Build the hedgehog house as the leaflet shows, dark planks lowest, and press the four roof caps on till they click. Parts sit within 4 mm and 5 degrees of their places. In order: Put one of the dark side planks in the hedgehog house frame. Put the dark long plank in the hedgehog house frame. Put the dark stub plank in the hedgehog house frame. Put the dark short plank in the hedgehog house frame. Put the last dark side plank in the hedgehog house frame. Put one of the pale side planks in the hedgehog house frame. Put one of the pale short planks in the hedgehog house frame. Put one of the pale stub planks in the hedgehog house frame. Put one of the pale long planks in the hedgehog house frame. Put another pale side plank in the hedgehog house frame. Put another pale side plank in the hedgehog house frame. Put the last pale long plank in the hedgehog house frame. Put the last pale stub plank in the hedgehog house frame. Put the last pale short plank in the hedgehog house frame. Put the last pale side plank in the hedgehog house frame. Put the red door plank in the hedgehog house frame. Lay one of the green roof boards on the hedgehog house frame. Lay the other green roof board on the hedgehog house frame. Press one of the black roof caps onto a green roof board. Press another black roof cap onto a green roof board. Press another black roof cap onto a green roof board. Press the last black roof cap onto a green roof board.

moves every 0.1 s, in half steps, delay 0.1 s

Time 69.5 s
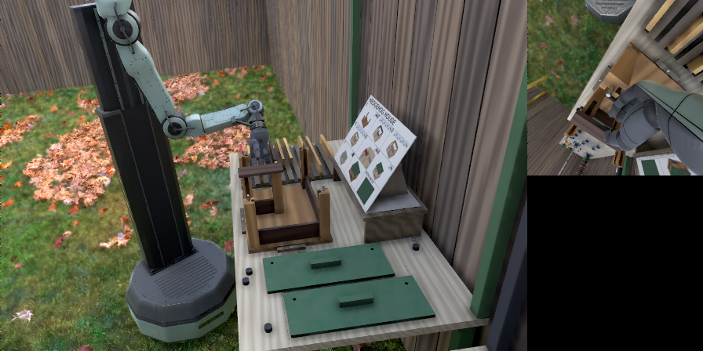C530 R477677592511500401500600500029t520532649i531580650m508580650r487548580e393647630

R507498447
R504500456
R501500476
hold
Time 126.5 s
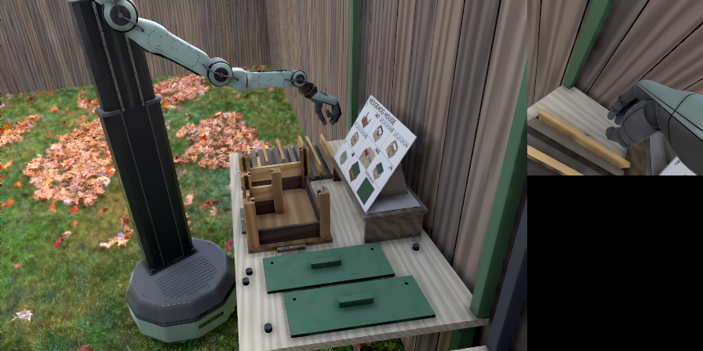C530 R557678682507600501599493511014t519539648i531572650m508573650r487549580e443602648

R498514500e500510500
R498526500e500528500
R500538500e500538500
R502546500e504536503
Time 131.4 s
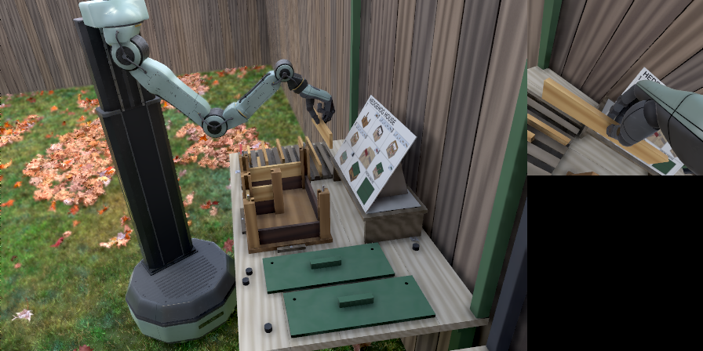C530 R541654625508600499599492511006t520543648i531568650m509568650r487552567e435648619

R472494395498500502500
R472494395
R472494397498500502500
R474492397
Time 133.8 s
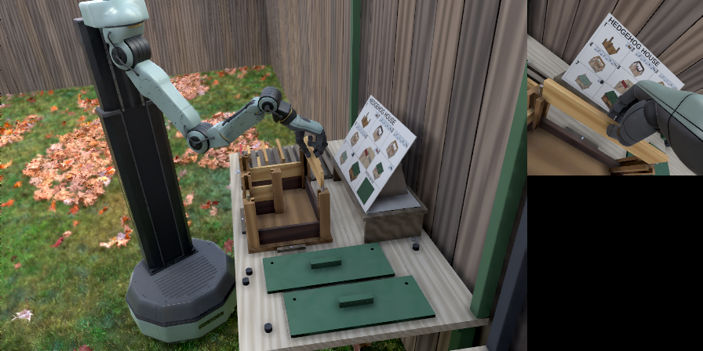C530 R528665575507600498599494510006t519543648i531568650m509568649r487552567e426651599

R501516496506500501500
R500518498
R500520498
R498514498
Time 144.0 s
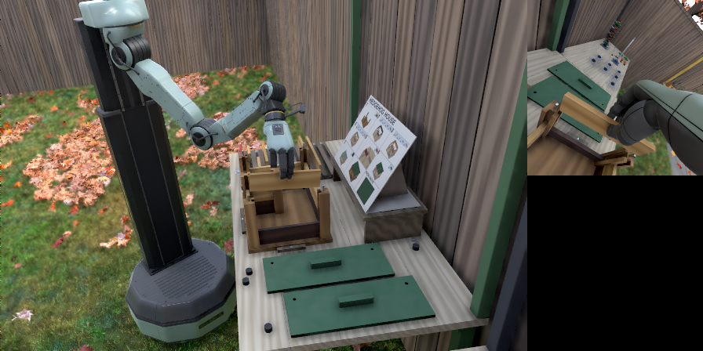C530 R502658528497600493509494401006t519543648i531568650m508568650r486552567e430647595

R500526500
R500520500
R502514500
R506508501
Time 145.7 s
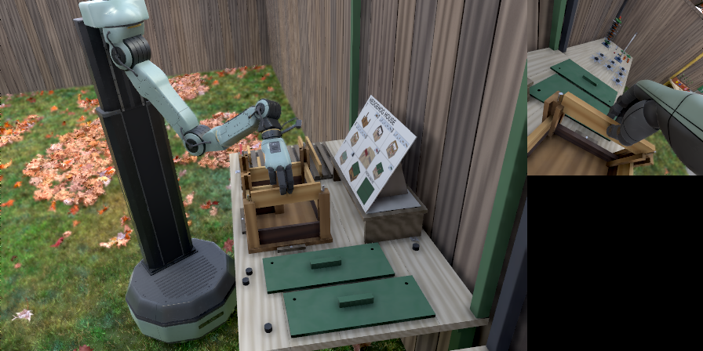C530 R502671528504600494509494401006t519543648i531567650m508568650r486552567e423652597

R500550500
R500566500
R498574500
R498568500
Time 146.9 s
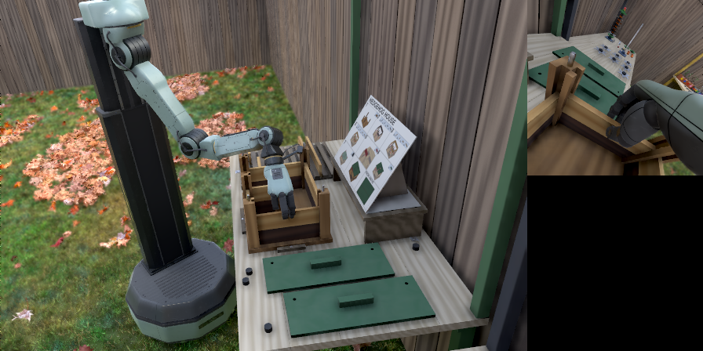C530 R502695528504600494509494401011t519540648i532570650m508571650r486552567e417657600

R500468502
R498448516500496500500t500500501i500502500r500498504
R495434540500488500500t500501500i499501500r501497508
R491432563500482502500r501497508
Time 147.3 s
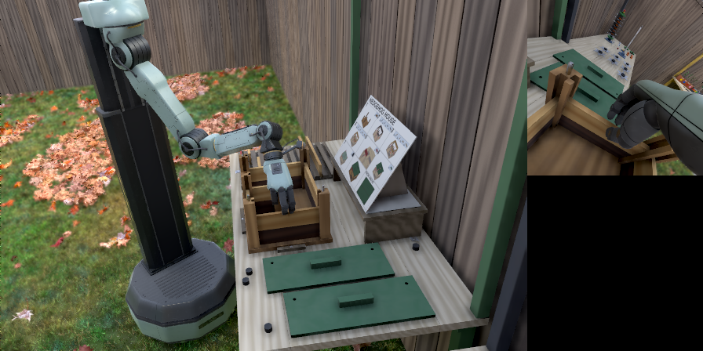C530 R501686531505600494511494401015t519539649i532573650m508573650r486551570e417657601

R487442583500476502500r500499507
R487450595502472502500r500499505
R486456599502472502500r500500503
R486462601502470502500
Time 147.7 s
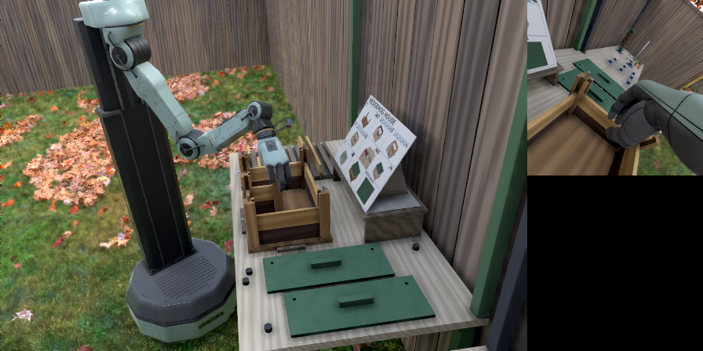C530 R499675547505600494527493404014t519540648i531573650m508573650r486549578e413661606

R486474603502470502500r500500501
R485486607500470502500
R485498609500468500500
R485506609502468500500
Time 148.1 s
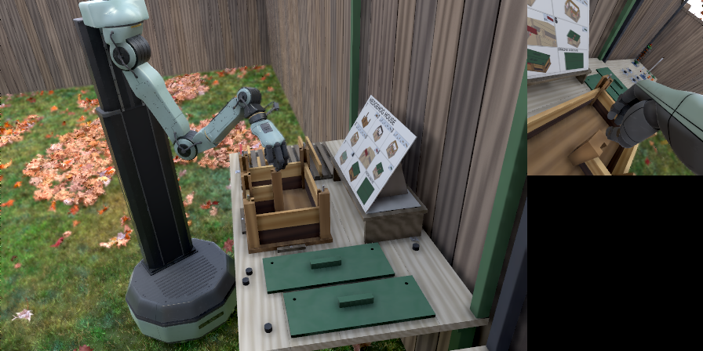C530 R496669570505600495548493413014t519540648i531573650m508573650r487548580e407665615

R483514607502470502500
R486522605502470502500
R486530605502468502500
R486534605502470500500
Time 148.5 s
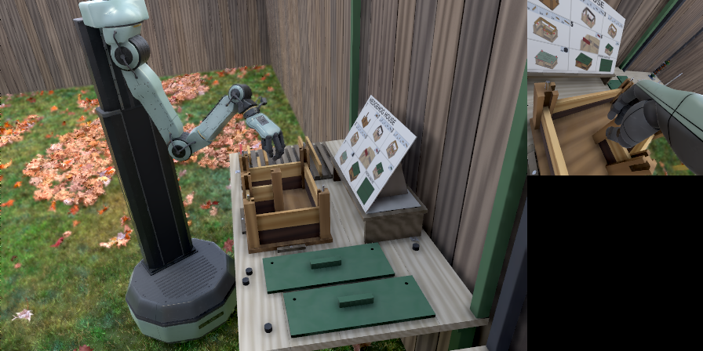C530 R492671594506600496567493426014t519540648i531573650m508573650r487548580e397669622

R486536605500470500500
R486534603500470500500
R486534603502470500500
R486536603502470500500
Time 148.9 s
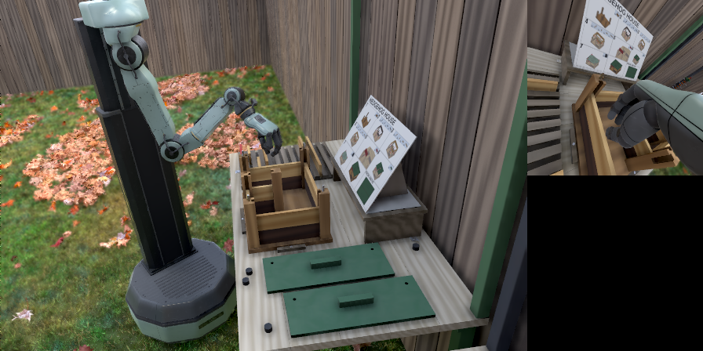C530 R489679620507600497584492446014t519540648i531573650m508573650r487548580e384672627

R486538603502470500500
R486536603502470500500
R486536603502470500500
R486536603500470500500
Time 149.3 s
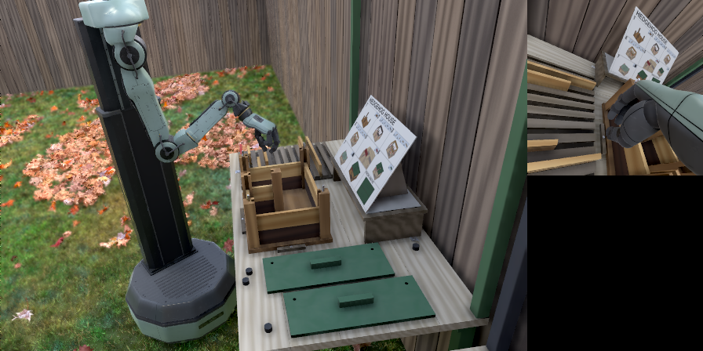C530 R485687643507600498594493467014t519540648i531573650m508573650r487548580e378672628

R486536603500470500500
R486536601502470500500
R486536603502470500500
R484536601502470500500
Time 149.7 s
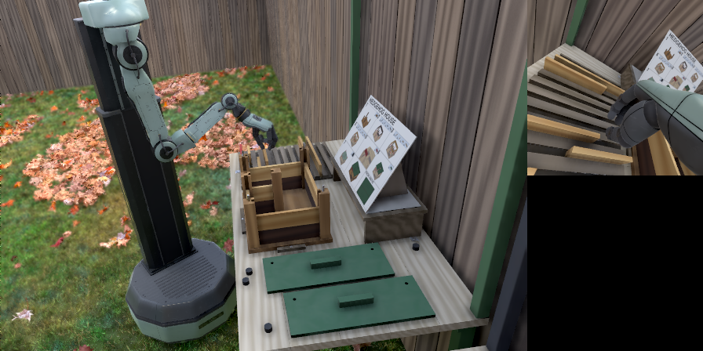C530 R483694663507600499599493486014t519540648i531573650m508573650r487548580e377673629

R486540599502470500500
R489546583502476500500
R493554552502484500500
R496552526
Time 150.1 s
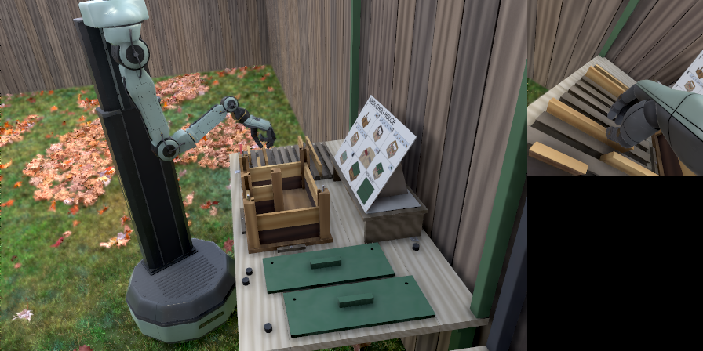C530 R479704685507600500599493508014t519540648i531573650m508573650r487548580e377672631

R499540510
R499526504502498498500
hold
R500502498500500500500
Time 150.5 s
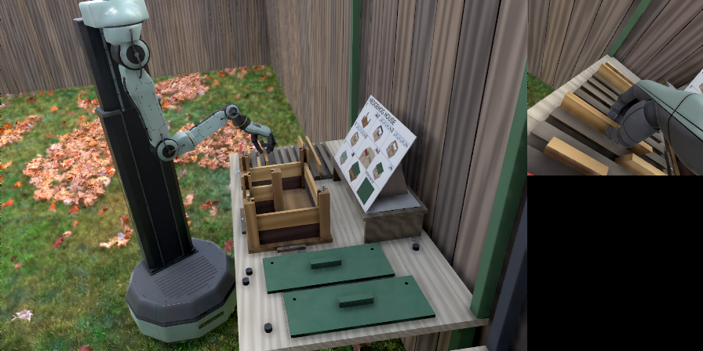C530 R479712687507600501599493511014t519540648i531573650m508573650r487548580e376672630

hold
R500500500
Rt500502501i500498501m500496500
R500502500t500504501i500496501m500494500
Rt500504500i500495500
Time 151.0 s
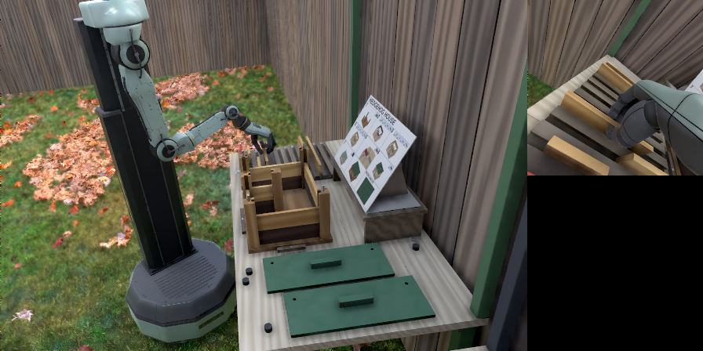C530 R479712687507600501599493511014t519540648i531573650m508572650r487548580e376672630

Rt500501499i500493499m500499499
Rt500503499i500497499m500498499
Rt501514496i499494498m500493497r500500498
R500492500t503526491i498490496m499489495r500500496
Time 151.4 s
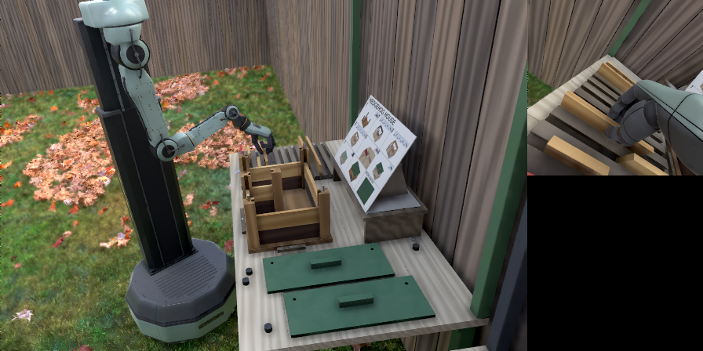C530 R479712687507600501599493511009t519540649i531568650m508569650r487548580e376672630

R500476500t504533487i497486494m499485493
R500460498i497485494r500500496
R501448492500502500500r500500497
R506436475500508500500r500500497
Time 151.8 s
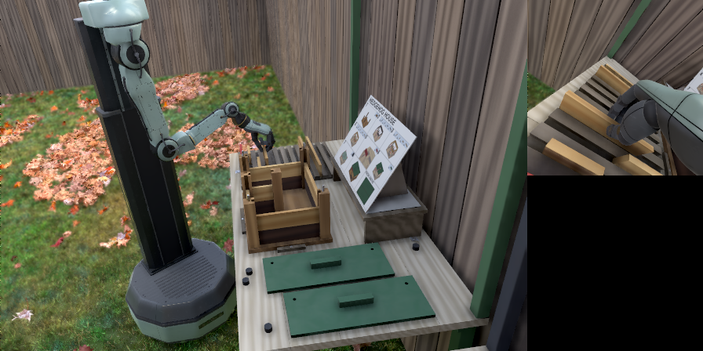C530 R479706687508600501599492510006t519543649i531568650m509568650r487548575e377672631

R509428451498514500500r500501497
R510432431498520502500
R511440417498524502500r500501497
R515448409498526500500
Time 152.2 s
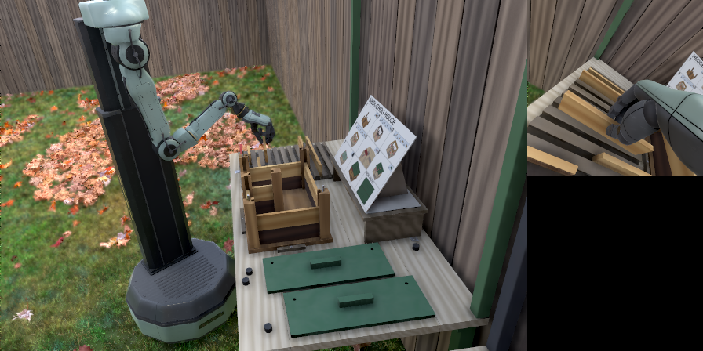C530 R481691675507600500600493498006t519543649i531568650m510568650r487549571e379672631

R515452407498528500500m497484492r500501497
R513454407498528502500
R513454405498526502500
R515454403496528499500m499485492r500502499
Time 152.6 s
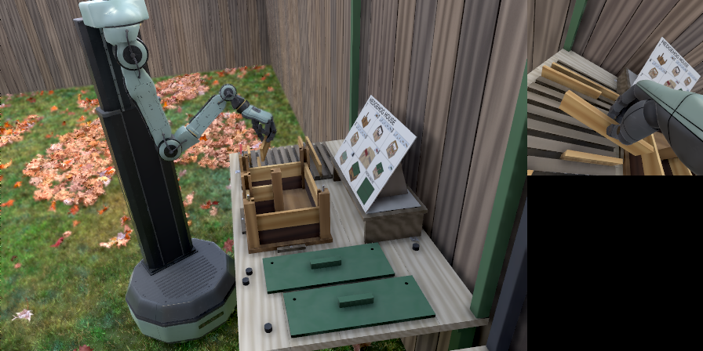C530 R484680654507600498597493478006t519543649i531568650m507568650r487550568e383672630

R515458403496528499500
R515462403498528502500
R516464401498530502500
R516466399496530501500
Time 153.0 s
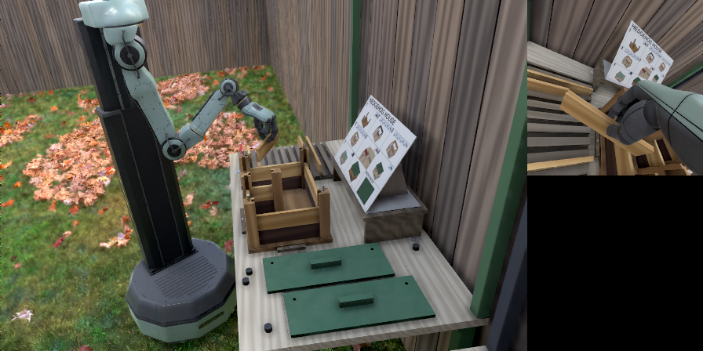C530 R487671633506600496591493458006t519543649i531568650m507568650r487552567e390670629

R516466399496528501500
R516464399498528500500
R516466399498530500500
R516470399496530501500
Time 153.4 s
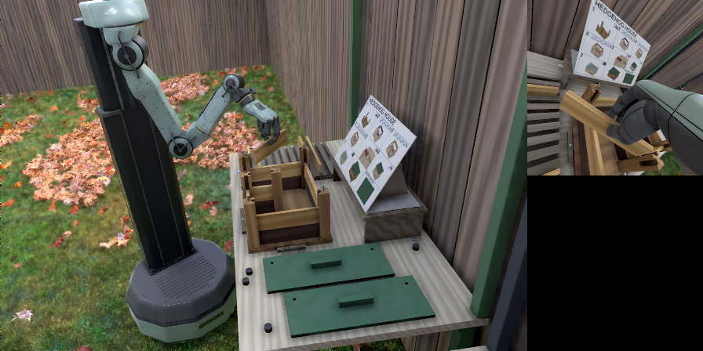C530 R490665613504600494581493442006t519543649i531568650m507568650r487552567e398669626

R514474399496530501500
R514478397498530502500
R516482397498530502500
R516486395496530499500
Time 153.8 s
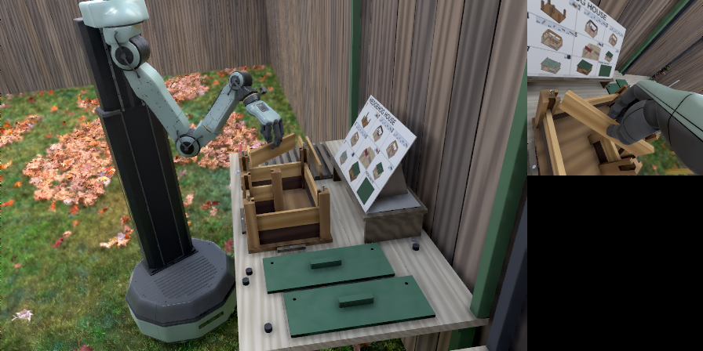C530 R493658587501600492564494423006t519543649i531568650m507568650r487552567e411663619

R516488395496530499500
R516486395498528502500
R516486395498530502500
R516488395498530500500
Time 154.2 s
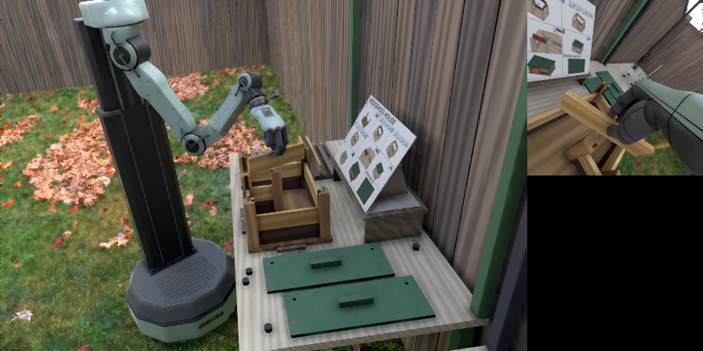C530 R497656564498600492545494411006t519543649i531568650m507568650r487552567e420657609

R516488397498530500500
R516488399498528500500
R516490401496528501500
R514496413496524501500
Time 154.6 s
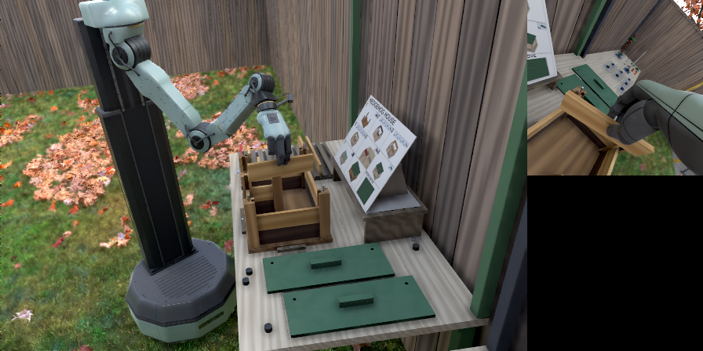C530 R500653541495600492524494403006t519543649i531568650m507568650r487552567e429649599

R511504435498518500500
R506506458498512500500
hold
R500500498
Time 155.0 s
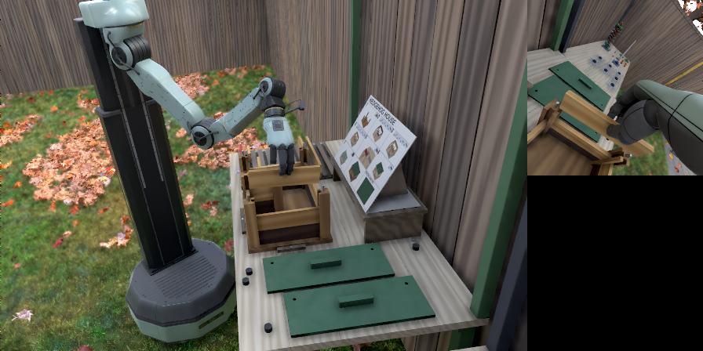C530 R502654529493599492512493401006t519543649i531568650m507568650r487552567e432645594

hold
hold
R500514498502500498500
R500530498
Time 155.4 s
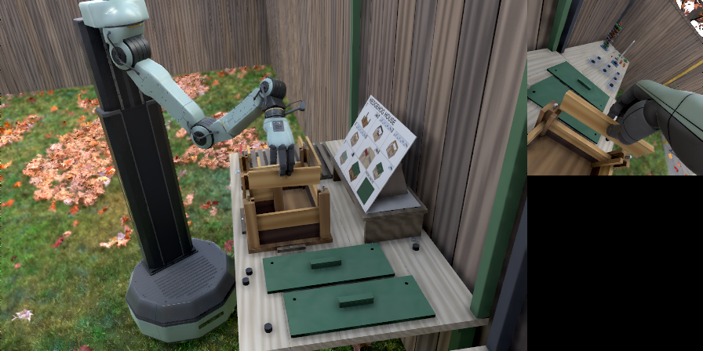C530 R502654529494599492512492401006t519543649i531568650m507568650r487552567e431645594

R500534498502500498500
R500530500
R500524500
R502520500
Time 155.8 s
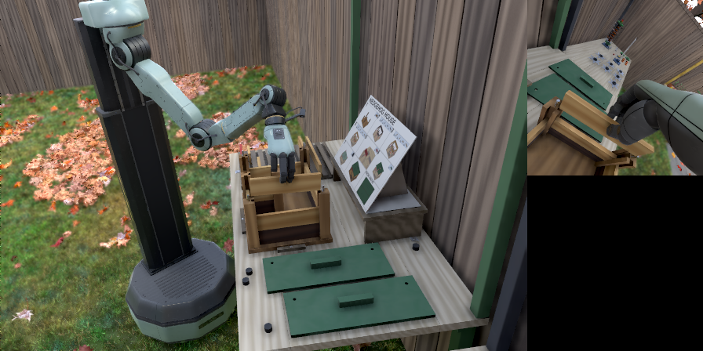C530 R502661528495600493512494401006t519543649i531568650m507568650r487552567e429647595

R504514503
R506510503
R502508500501500496500
R496510499501500492500
